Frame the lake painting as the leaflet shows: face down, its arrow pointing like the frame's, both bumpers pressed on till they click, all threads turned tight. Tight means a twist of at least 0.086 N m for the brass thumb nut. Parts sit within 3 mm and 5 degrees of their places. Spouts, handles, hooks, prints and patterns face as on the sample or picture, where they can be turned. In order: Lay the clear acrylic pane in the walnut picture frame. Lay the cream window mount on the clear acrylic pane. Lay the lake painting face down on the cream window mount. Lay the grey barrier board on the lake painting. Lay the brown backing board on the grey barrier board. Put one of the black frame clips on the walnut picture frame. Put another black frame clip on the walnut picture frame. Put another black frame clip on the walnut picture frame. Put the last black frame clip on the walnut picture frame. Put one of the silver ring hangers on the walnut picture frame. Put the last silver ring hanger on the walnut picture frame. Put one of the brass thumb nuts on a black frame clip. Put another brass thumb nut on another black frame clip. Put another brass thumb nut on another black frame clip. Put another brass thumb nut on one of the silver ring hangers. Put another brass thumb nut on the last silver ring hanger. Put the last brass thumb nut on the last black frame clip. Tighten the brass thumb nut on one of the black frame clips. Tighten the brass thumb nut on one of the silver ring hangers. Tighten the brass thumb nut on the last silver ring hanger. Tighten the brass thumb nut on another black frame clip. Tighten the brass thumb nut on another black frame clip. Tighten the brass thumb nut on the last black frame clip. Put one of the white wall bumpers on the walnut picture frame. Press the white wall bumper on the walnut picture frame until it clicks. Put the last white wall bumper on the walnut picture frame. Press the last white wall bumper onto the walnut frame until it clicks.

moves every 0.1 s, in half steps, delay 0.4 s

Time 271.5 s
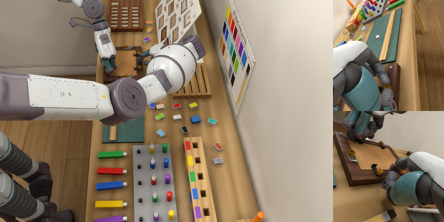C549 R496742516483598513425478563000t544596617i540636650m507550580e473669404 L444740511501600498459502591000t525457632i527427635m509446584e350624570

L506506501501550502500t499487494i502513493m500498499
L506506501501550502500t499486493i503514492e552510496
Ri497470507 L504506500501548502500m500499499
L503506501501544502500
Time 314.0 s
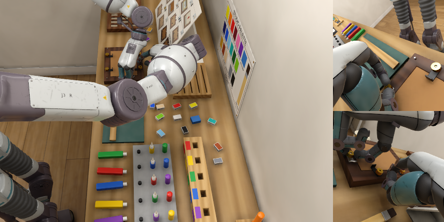C549 R497742516483598513426478563000t544596617i540636650m507550580e474670403 L467740499499600499532501595001t527457633i528428636m509444578e391634561

Lt499495498i501505498
Lt500501500i499500500
Ri497475506 Li500499500
Li500499500
Lt500502500i500499500
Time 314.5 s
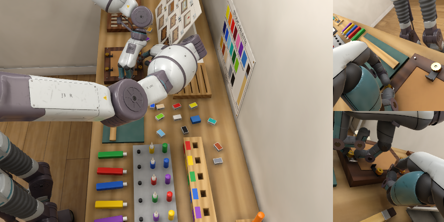C549 R497741516483598513426478563000t544596617i540637650m507550580e474670403 L467740499500600499532501595001t527457633i528428636m509444578e391634561

Ri498474506 Lt500503500i500498500
Lt500504500i500496499
hold
Lt500501500m500501502
Lt498500500i499499500m500501507
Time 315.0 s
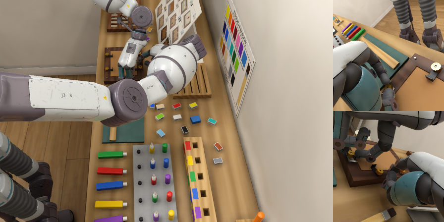C549 R497741516483598513425478563000t544596617i540636650m507550580e474670403 L467740499500600499532501595003t527458633i527426636m509444578e391634561

L501498502i499500500m500502509
L501492502t498500500m500501509
L503488505498486501500t498500500m500500508
L504490507498470501500
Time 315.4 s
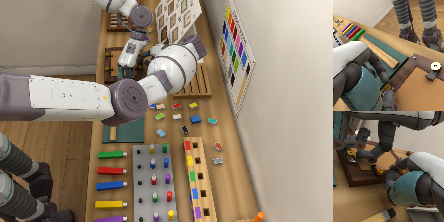C549 R497741516483598513426478563000t544596617i540636650m507550580e474670403 L467740499500600499532501595008t527462633i528422635m509445579e391634561

L505496509498454501500
L506500510500440500500
L507500512499432498500m500500501
Ri497475505 L507500512499432498500
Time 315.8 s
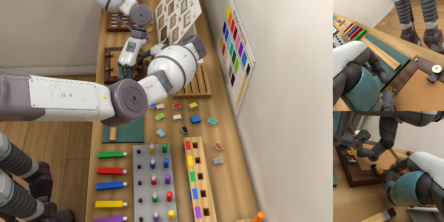C549 R497742516483598513426478563000t544596617i540636650m507550580e474670403 L467737500499600499525501597007t525461633i527422635m509446590e387632563

L507502512499432498500
L507504512499432498500e456476513
L506504510499440498500
Ri498474506 L507502507499452498500
